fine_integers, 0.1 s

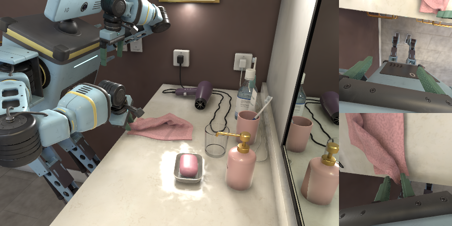R 362 -91 37, 0 53 -85, 1 -85 -53, 26. L 237 68 245, -18 7 -98, -11 -99 -5, 110. Camera 732 -858 522, -23 86 -46, 97 26 -1
36236,-9128,3660,-25830,-162,-3,2562,23654,6785,24533,-30674,1618,2912,11000

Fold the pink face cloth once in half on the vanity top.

36493,-8681,5329,-25955,-346,3,2837,23650,6791,24533,-30675,1619,2912,11000
